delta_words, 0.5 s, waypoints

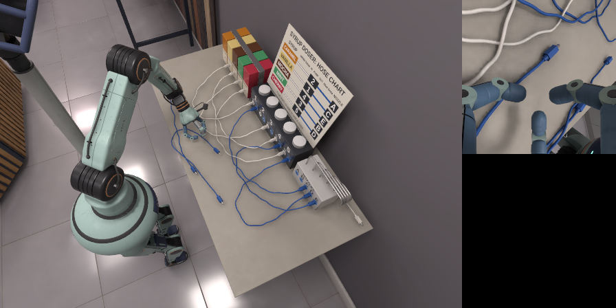R -145 1037 684, 46 72 -51, -41 -34 -85, 29, tips 0 -24 133, 18 11 132, -19 11 132. Base. Camera 1086, 0 87 49, 100 1 0

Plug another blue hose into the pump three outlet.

R right 27 up 4 near 28 tipaway 2 ccw 16 tipleft 2 open 3t500500500i502501501m498501501 B500500500
